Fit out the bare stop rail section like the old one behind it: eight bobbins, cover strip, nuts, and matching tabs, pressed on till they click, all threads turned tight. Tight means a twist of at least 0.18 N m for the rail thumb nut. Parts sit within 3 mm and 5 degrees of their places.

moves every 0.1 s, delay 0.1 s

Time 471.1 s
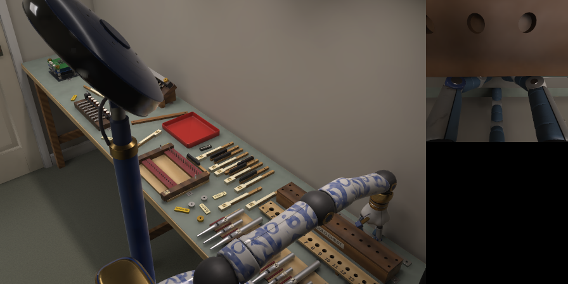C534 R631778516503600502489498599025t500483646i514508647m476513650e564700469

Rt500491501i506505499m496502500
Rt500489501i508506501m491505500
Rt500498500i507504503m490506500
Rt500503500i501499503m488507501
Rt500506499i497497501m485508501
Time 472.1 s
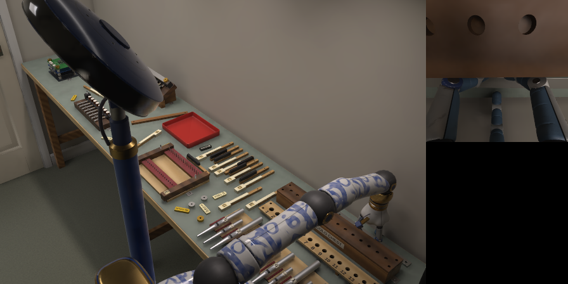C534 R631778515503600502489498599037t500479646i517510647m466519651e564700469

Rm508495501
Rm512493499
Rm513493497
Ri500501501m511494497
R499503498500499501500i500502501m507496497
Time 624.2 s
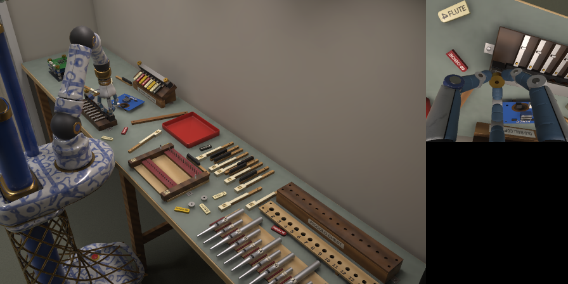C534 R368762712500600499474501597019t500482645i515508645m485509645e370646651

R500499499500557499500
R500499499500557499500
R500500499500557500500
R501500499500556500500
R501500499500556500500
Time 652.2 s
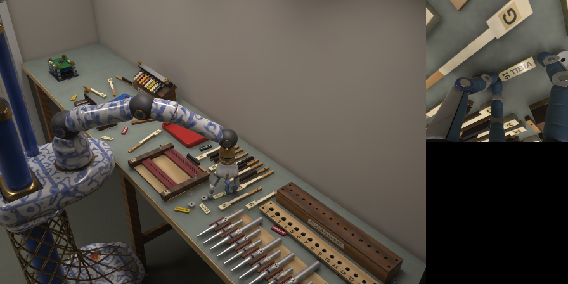C534 R507779579500600500414500550045t500492647i565538647m493504647e432686587

Ri491495501
Ri493496500
Ri492495501
Rt500501500i489493501m501500500
Ri487491502m502501500
Rt500502500m503501500
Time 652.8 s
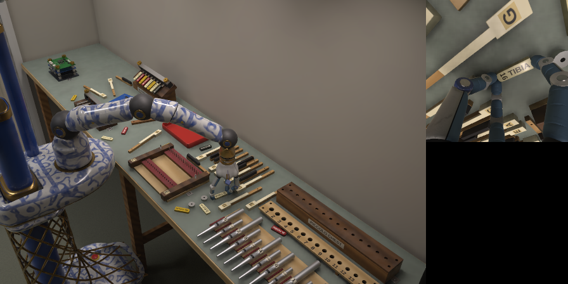C534 R507779579500600500414500550039t500491647i556533648m492504647e432686587

Rt500503499m504501499
Rt500504498i488492501m505502499
Rt500504497m505502498
R500499500
R499492500
R499483500
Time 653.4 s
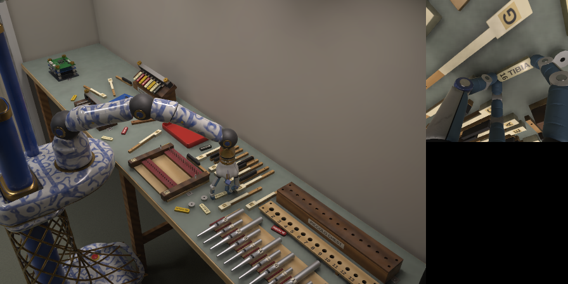C534 R507778579500600500414500550039t500492646i557532648m493504647e432686587

R498478501
R497477502500501501500
R495475505500503500500
R492474508500504500500
R486474511500506500500
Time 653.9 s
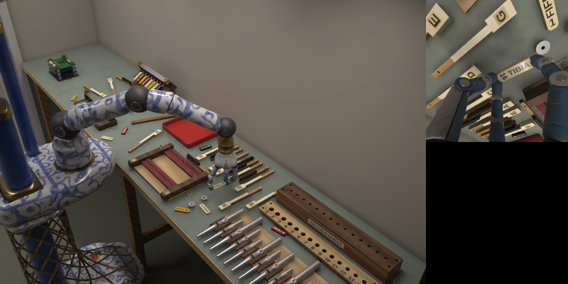C534 R505766580500600500415500553039t500492646i557532648m493504647e429678588

R482476515500508500500
R476479520500510500500
R471482524500512501500
R467487528500514500500
R464492531500516500500
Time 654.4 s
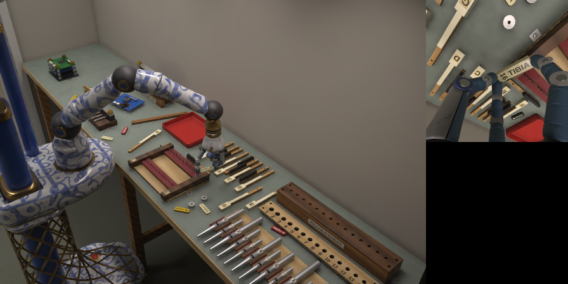C534 R493755591501600499426501568039t500492646i557532648m493504647e419661593

R460495533501518500500
R459498534501518500500
R458499535501518501500
R458499536501518501500
R458500536500519500500
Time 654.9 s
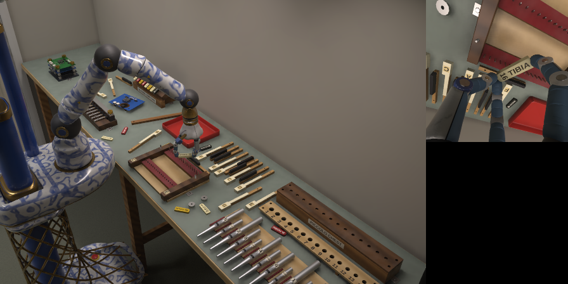C534 R471753610502600500453501588039t500492646i557532648m493504647e404646603

R458500536500519500500
R458500536501518501500
R458500535501518501500
R458499535501519500500
R457499536501519500500
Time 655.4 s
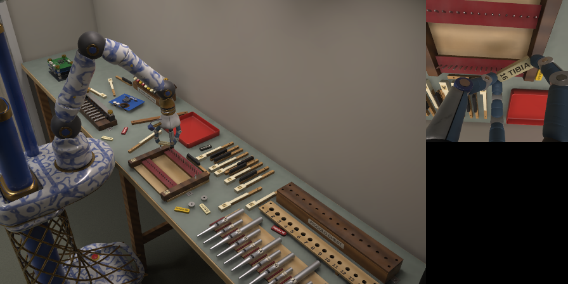C534 R448753630503600500487500599039t500492646i557532648m493504647e389637611

R458500535501518500500
R459500535501518500500
R459500535501518500500
R459500535501518501500
R459499535502519501500
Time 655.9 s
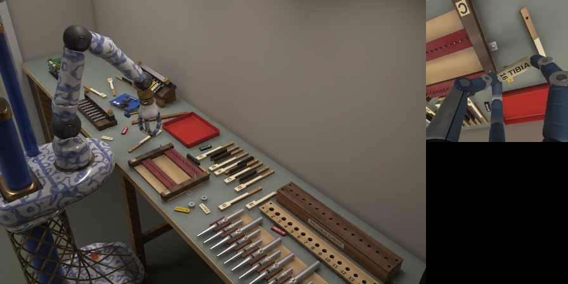C534 R425753650504600500522499598039t500492646i557532648m493504647e376633617

R458500536502519500500
R458500535502519500500
R458500536501519500500
R459499535501518500500
R458500536502519500500
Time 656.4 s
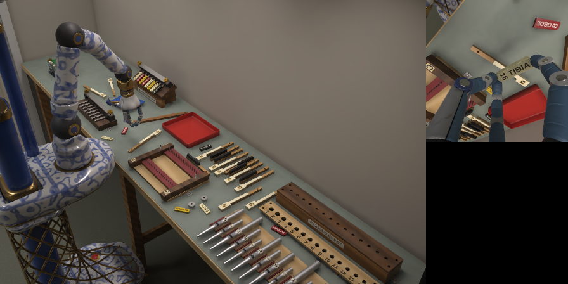C534 R402753670506600500555497583039t500492646i557532648m493504647e368632621

R458500536502519500500
R458500536502519501500
R458500535502518501500
R458500535502519500500
R458500536502519500500
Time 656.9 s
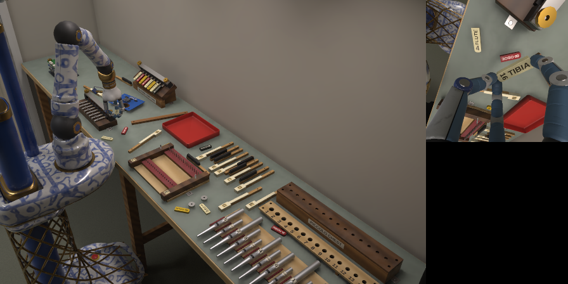C534 R379753690506600501580495559039t500492646i557532648m493504647e364634631

R459500535502518500500
R458500535502519500500
R458500535502519500500
R458500535503518500500
R459500535503518500500
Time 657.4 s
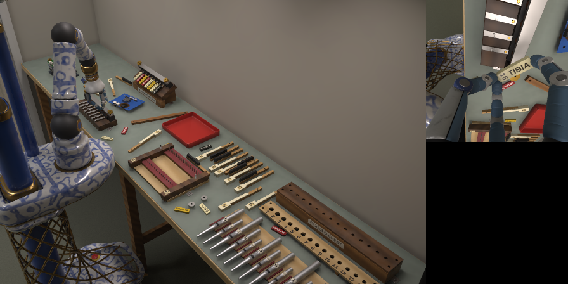C534 R356753710508600501596493527039t500492646i557532648m493504647e356640644

R459500535502519500500
R459500535502519500500
R459500534503518500500
R460501534503517500500
R463504532502516500500
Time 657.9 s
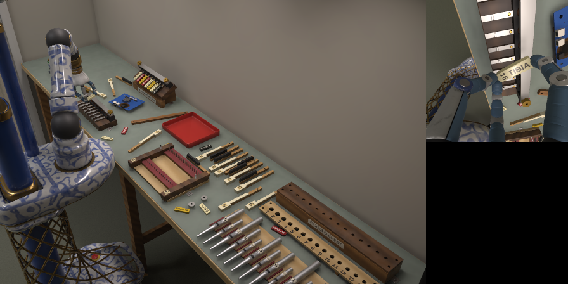C534 R333753730509600501599491492039t500492646i557532648m493504647e344650658

R465506530502516500500
R468509527503514500500
R472512523503512500500
R479517518502510500500
R485521513501507500500
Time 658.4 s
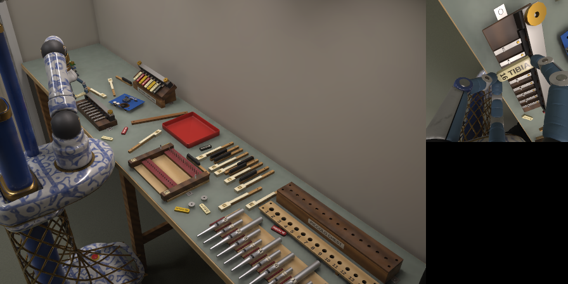C534 R316758745510600501593491465039t500492646i557532648m493504647e332667670

R492522508
R497519503501501500500
R500511500
hold
hold
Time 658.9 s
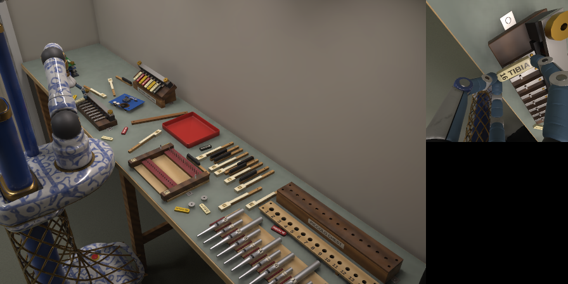C534 R313767748510599501592491461039t500492646i557532648m493504647e328676674

hold
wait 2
R501500500500501501500
R501501501500502501500
R500502501
R500503500
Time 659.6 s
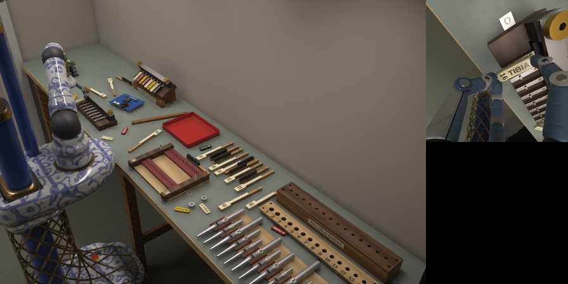C534 R313768748509600502591492459039t500492646i557532648m493504647e328676674

R500504499
R500503499
R500502500
hold
hold
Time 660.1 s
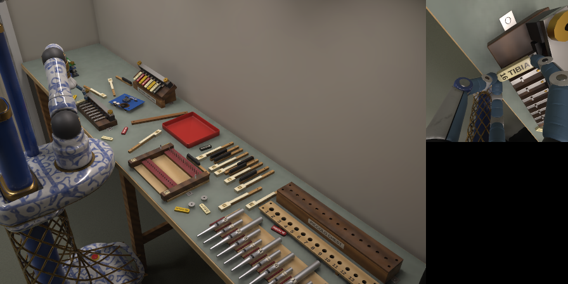C534 R313769748509600502591492459039t500492646i557532648m493504647e328677674

hold
Rt500493499i503502500m494503500
Ri504503500
Rt500493499i505503500
Rt500492500m494504500
Rt500495501i500500499m495503500
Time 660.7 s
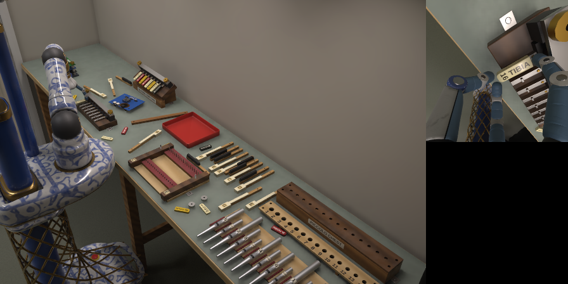C534 R313769748509600502591492459049t500486645i561534648m488507647e328677674

hold
Rt500500501m498501500
Rt500500501i499500499
hold
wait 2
R500488500
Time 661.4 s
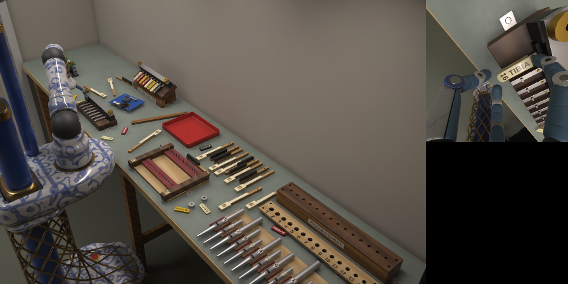C534 R313769748509600502591492459056t500481647i560534647m483510646e328677674

R502477498
R507472491500497500500
R514473483499494500500
R521478474499491500500
R526485467499489500500
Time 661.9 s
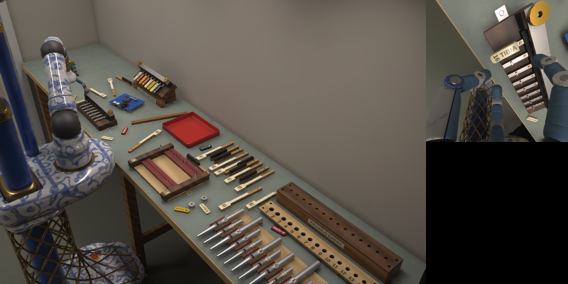C534 R317757743509600502593492465056t500481647i560534647m483510646e331667670

R529490463498487500500
R531494461498486500500
R533497459498486500500
R534498458498486500500
R535499457498485500500
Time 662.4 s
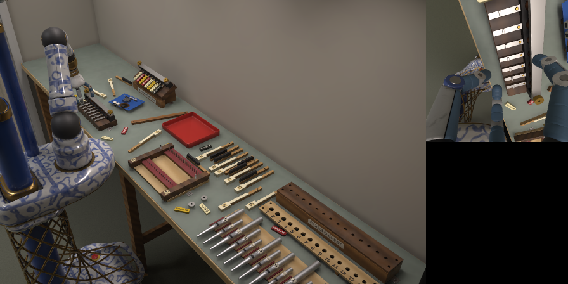C534 R333754721508600503599492490056t500481647i560534647m483510646e341648655

R535499457497485500500
R535500457497485500500
R535500456498485500500
R534499457498485500500
R535499457498485500500
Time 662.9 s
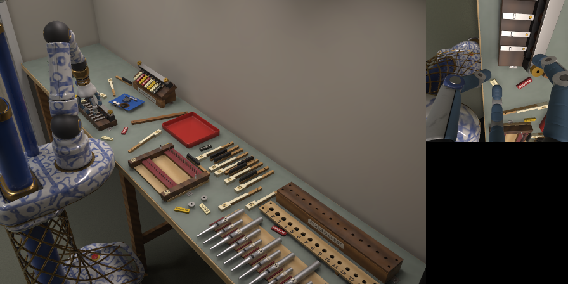C534 R352754697507600503598493519056t500481647i560534647m483510646e351637638

R535500457498485500500
R535500458498485500500
R537500461498485500500
R540500465498484500500
R546500472498484500500
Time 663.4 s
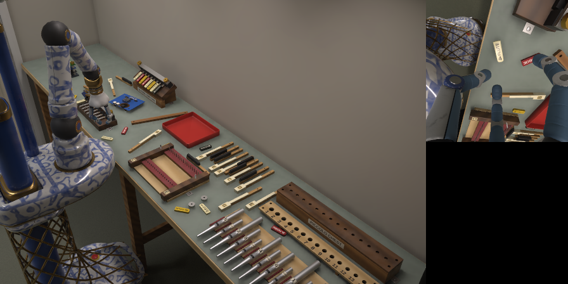C534 R371754674505600503588494547056t500481647i560534647m483510646e357631621

R550499479498484500500
R550500479498485499500
R549500474498486499500
R547500469498487500500
R545500466499488500500
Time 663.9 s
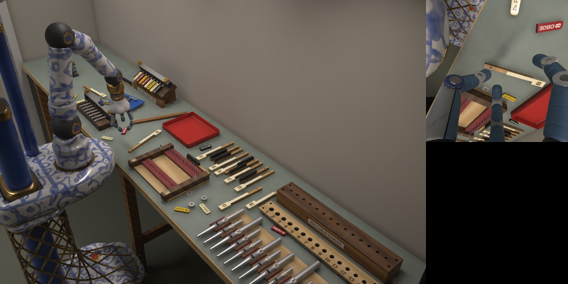C534 R397754659504600502571496570056t500481647i560534647m483510646e361630616

R541500463499488499500
R537500459499488499500
R533500455499488500500
R530500452498488500500
R526499451498488499500
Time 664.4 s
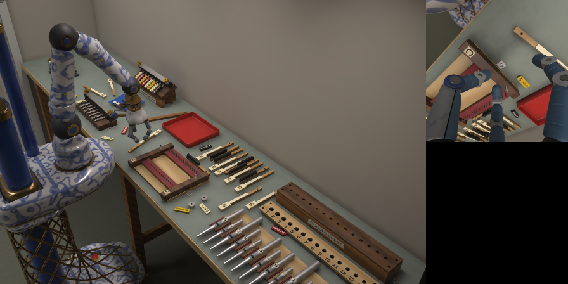C534 R416754637503600502553497585056t500481647i560534647m483510646e366630612

R521499449498488500500
R516500446498487500500
R513501446499485500500
R514500448499484500500
R519500450498484500500
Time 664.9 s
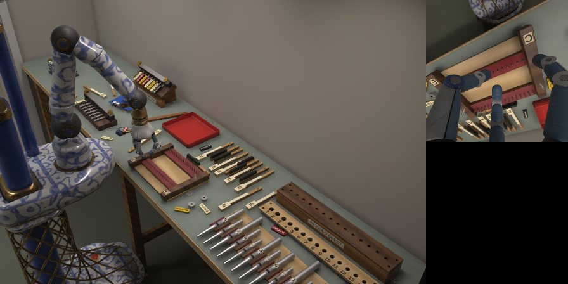C534 R425754608502600502529497596056t500481647i560534647m483510646e369630607

R527500453498484500500
R534500454498485501500
R536500456498485501500
R536501457499485500500
R535502458499486500500
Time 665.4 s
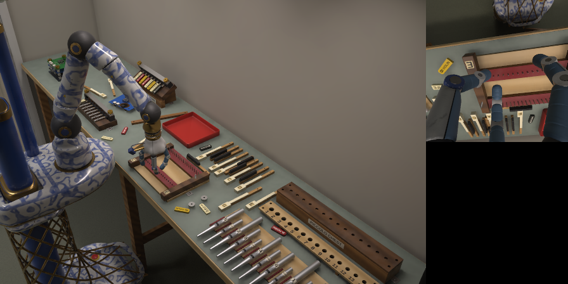C534 R440754583500600501499499600056t500481647i560534647m483510646e383634604

R534503458499486500500e534517489
R533506461499486500500
R531509464499487499500
R527515468500489499500
R521520473500491500500
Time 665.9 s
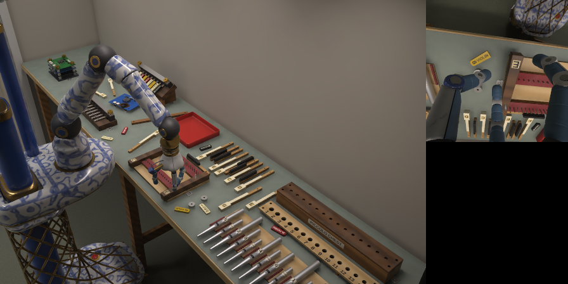C534 R457757561499600501474499597056t500481647i560534647m483510646e401644596

R514522484499495499500
R506521494499498499500
R502513499
hold
R500500500
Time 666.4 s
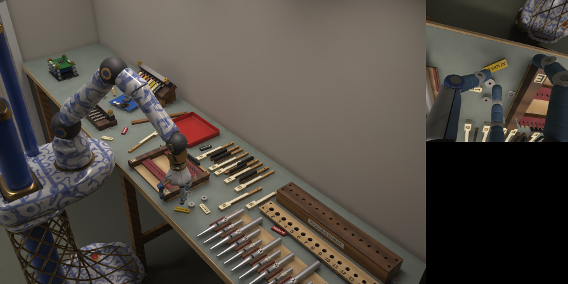C534 R462766555499600500467499594056t500481647i560534647m483510646e410652590

hold
Rt500510500i506504500m508495501
Rt500511500
Rm509495500
Ri502501500
hold
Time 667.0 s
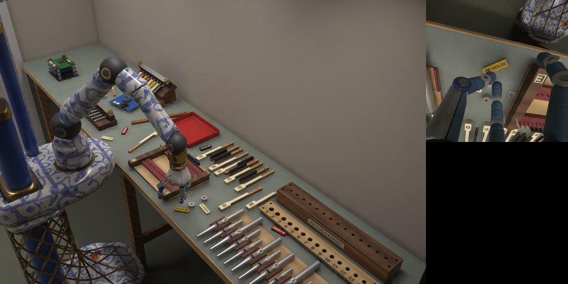C534 R462766555499600500467500594049t500490647i566538647m490506648e410652590

hold
hold
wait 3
R500509500
R501518500
R501522500500500499500
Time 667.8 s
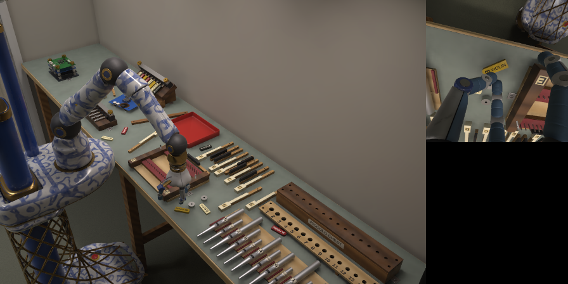C534 R462769555499600500467500594047t500491647i566538647m493504647e411653590

R501521500
R500515500
R500509500
R499505501
Rt500501500
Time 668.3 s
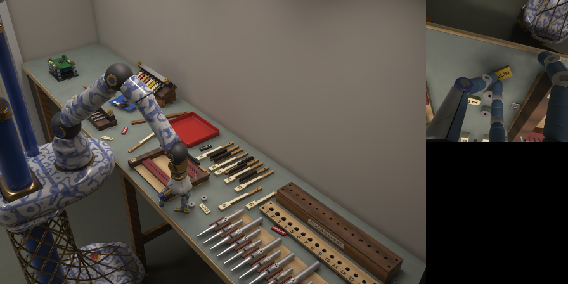C534 R462777555501600500467500594046t500491647i566538647m493504647e415657588

Rm500499500
Rt500502500
hold
R500502500t500503499m500498499
R499501500
R499500500
Rt500499500m500499500
hold
Rm501500500
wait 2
R502500497
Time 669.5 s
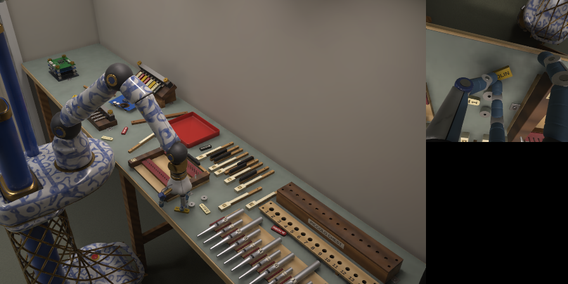C534 R462777555500600500467500594046t500492647i566538647m493505647e415657588

R505501494
R506502492m500499500
R505503492
R503503495t500499501m499497501
R502503498m498497501
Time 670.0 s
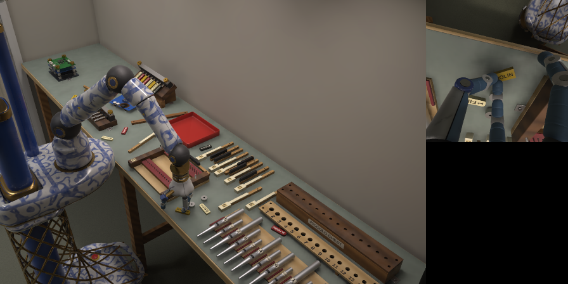C534 R464777552500600500467500594045t500493646i566538647m494505646e416659586

Rt500498502m496496502
Rt500498501m495496501
Rm494496501
R502498499t500497501m494497501
R504490499500502500500
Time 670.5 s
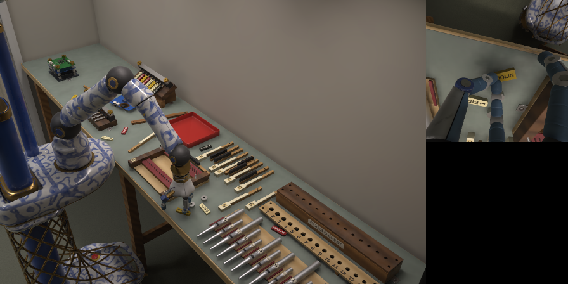C534 R465777551501600500467500594046t500492647i566538647m493503647e416659586

R512483497500504501500t500500499m500501500
R520480496500507501500t500502499m503503499
R517487496500506501500m504503499
hold
hold
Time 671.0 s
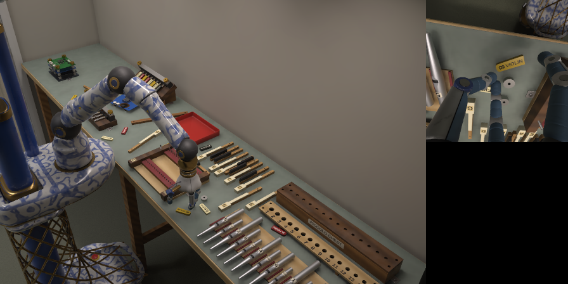C534 R471770550499600500475500597047t500491647i566538647m491503647e417660587

R502499500500501500500
R504498499
R504498499500501500500
R503499499500502499500
hold
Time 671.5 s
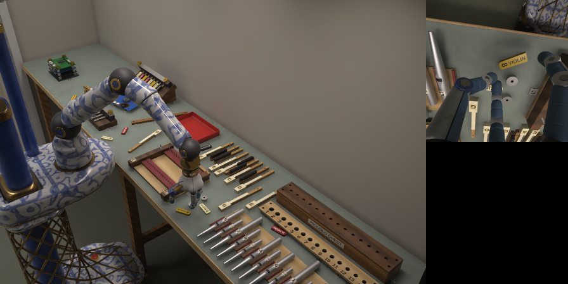C534 R473769549499600500476500597047t500492647i566538647m492504647e418661587

R501500500500500500500
hold
hold
R498507499500504500500
R497515499500508500500
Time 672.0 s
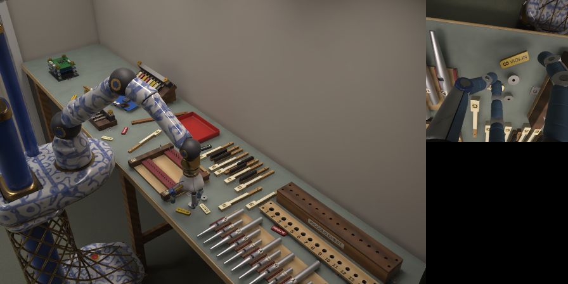C534 R473769549499600500477500597047t500492647i566538647m492504647e418661587

R497519499500510500500
R497518499500509500500
R498515499500506500500
R499510499
R499505500
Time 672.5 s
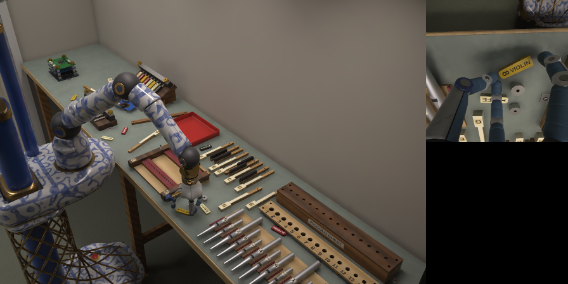C534 R472778549499600501492499600047t500492647i566538647m492504647e421665586

hold
R500500500m502500500
Rm504500499
Ri497498500m501501500
Ri491495502m502500499
Ri491495502
Ri491495501
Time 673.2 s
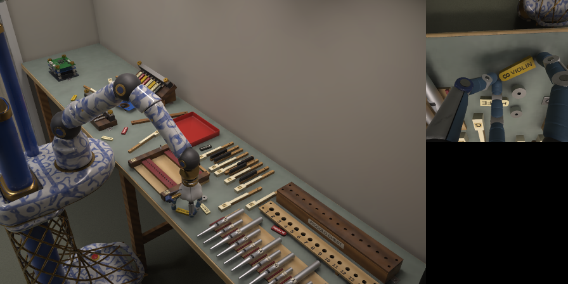C534 R472779549499600500492499600044t500492647i563537647m493504647e421666586

Ri493496501
Ri492495501m501500500
Ri489494501
Rt500501500i488493502m502500500
Ri489493501m503500499
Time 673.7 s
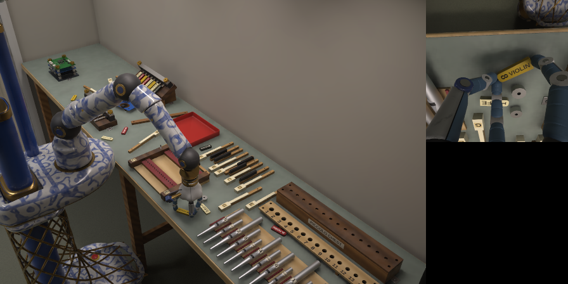C534 R472779549499600500492499600040t500491647i557533648m492504647e421666586

Rt500503499m504500499
hold
Rt500504498m505501498
hold
R500499500
R500492500
R499484501
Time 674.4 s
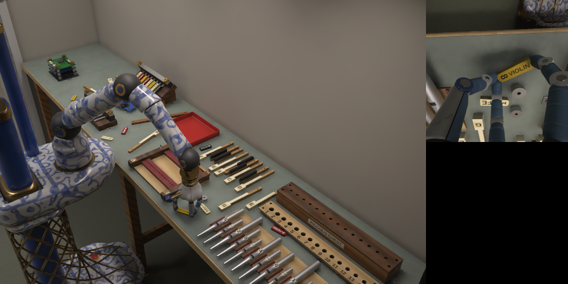C534 R472778549499600501492499600039t500492647i557533648m493504647e421665586

R498479502
R498476503500501500500
R496475506500502500500
R492475509500503500500
R488475513500505500500
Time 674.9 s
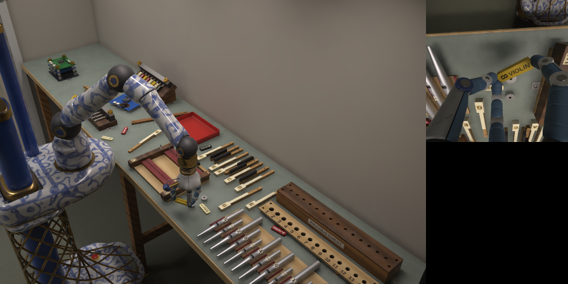C534 R470766551500600500494500600039t500492647i557533648m493504647e416658588

R485476518500506500500
R480479524500507500500
R476482529500509500500e476478521
R473487533501511500500e474479522
R470492537501511500500
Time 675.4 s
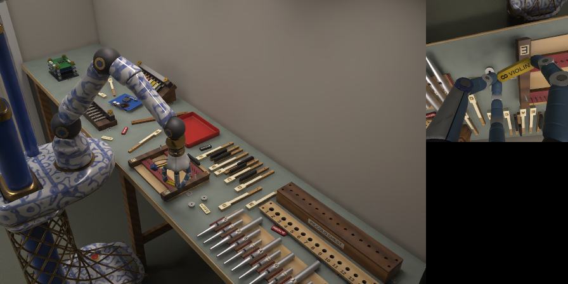C534 R460755564501600500509500600039t500492647i557533648m493504647e404646597

R467496539500512501500
R466498541500513501500
R466499542501513500500
R464500542501514500500
R464500542501514500500
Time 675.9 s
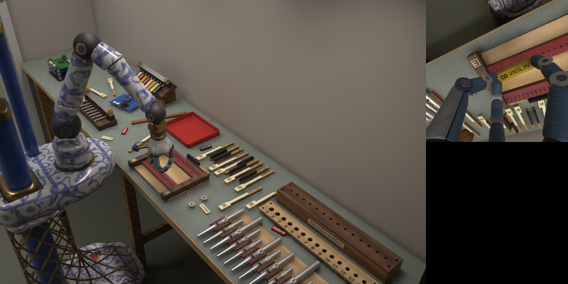C534 R442753586502600501532499595039t500492647i557533648m493504647e387636606

R465499543501513500500
R468499544501513500500
R471500545501514500500
R480500548501514500500
R487500552501514500500
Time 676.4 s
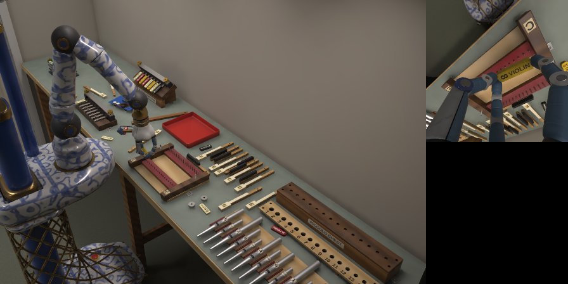C534 R425753611504600500556498583039t500492647i557533648m493504647e369631607

R487500553501513500500
R483500553501512500500
R478499551502512500500
R475499548502511500500
R470500546502511500500
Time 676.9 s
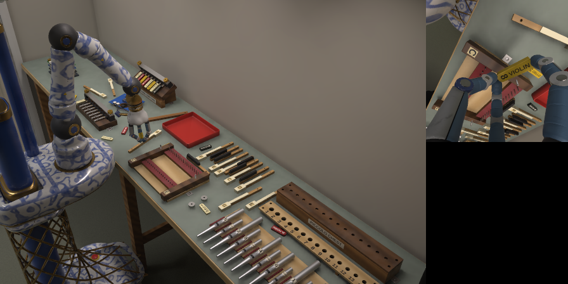C534 R416753639505600500574496567039t500492647i557533648m493504647e366630612

R466500544502511500500
R462500540502511500500
R459500536501511500500
R455500533501511500500
R453500529502512500500
